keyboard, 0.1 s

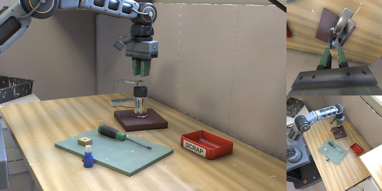R -1 217 1165, 0 100 0, -82 0 57, 20. Camera 1244, 1 25 97, 100 -2 0

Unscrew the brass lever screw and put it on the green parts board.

> f1 e3
